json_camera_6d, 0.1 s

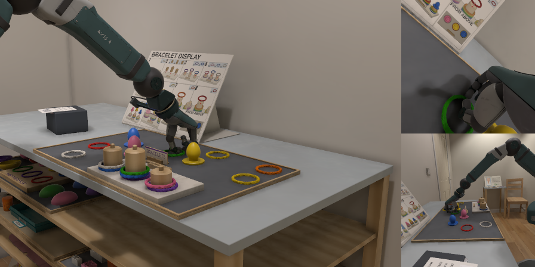R -49 57 1199, 0 97 23, 79 -14 60, 0, tips 18 37 106, 19 54 107, 7 44 70. Base. Camera 1135, 0 -97 -23
{"arm": {"position": [-0.049, 0.057, 1.199], "rotation": [-0.619, -0.180, 0.765, 0.786, -0.137, 0.603], "gripper": 0.000, "thumb": [0.018, 0.037, 0.106], "index": [0.019, 0.054, 0.107], "middle": [0.007, 0.044, 0.070]}, "base": [0.000, 0.000, 0.000]}

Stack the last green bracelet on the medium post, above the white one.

{"arm": {"position": [-0.049, 0.043, 1.195], "rotation": [-0.619, -0.180, 0.765, 0.785, -0.138, 0.604], "gripper": 0.000, "thumb": [0.018, 0.039, 0.104], "index": [0.020, 0.052, 0.106], "middle": [0.007, 0.044, 0.067]}, "base": [0.000, 0.000, 0.000]}
